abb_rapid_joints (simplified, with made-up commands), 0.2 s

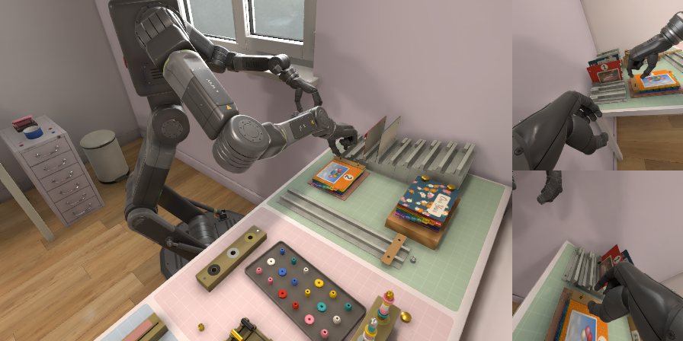R joints 26 55 -51 99 24 -32 34, 501 -283 80, 26 -1 -96, 91 33 25, 11, tips 15 28 124, 16 65 125, 6 43 74, -10 41 66, -21 39 59. L joints 41 21 -58 86 52 -44 16, 491 -41 116, -6 -37 -93, -80 58 -18, 31, tips 15 -24 124, 21 -70 125, 4 -69 125, -12 -70 122, -28 -72 109. Torso joints 392. Base. Camera 1 -998 644, 21 77 -60, 95 -31 -7
T_ROB_R: MoveAbsJ [25.9,55.2,-50.6,98.8,23.7,-32.2,34.0], v10, fine, tool0;
T_ROB_R: g_MoveTo 11.2;
T_ROB_R: Set_thumb [15.3,28.0,124.3];
T_ROB_R: Set_index [15.6,64.9,125.1];
T_ROB_R: Set_middle [6.2,43.4,73.8];
T_ROB_R: Set_ring [-9.7,40.6,65.5];
T_ROB_R: Set_little [-21.4,39.0,59.3];
T_ROB_L: MoveAbsJ [41.1,21.3,-57.8,86.3,51.9,-43.9,16.2], v10, fine, tool0;
T_ROB_L: g_MoveTo 31.0;
T_ROB_L: Set_thumb [15.2,-23.7,123.9];
T_ROB_L: Set_index [20.9,-69.9,125.4];
T_ROB_L: Set_middle [4.2,-69.5,125.1];
T_ROB_L: Set_ring [-12.5,-70.3,121.6];
T_ROB_L: Set_little [-27.6,-72.4,109.0];
Set_torso [392.5];
Set_base [0.0,0.0,0.0];

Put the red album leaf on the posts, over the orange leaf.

T_ROB_R: MoveAbsJ [18.3,55.5,-42.2,100.9,19.7,-30.3,44.9], v200, fine, tool0;
T_ROB_R: g_MoveTo 10.7;
T_ROB_R: Set_thumb [15.2,28.0,124.3];
T_ROB_R: Set_index [15.5,64.1,124.9];
T_ROB_R: Set_middle [6.1,43.5,73.7];
T_ROB_R: Set_ring [-9.8,40.6,65.7];
T_ROB_R: Set_little [-21.2,39.0,59.4];
T_ROB_L: MoveAbsJ [41.1,21.3,-57.8,86.2,52.0,-43.8,16.1], v10, fine, tool0;
T_ROB_L: Set_index [20.9,-70.3,125.1];
T_ROB_L: Set_middle [4.2,-69.9,125.4];
T_ROB_L: Set_little [-27.5,-72.3,109.0];
Set_base [-0.1,0.0,0.0];
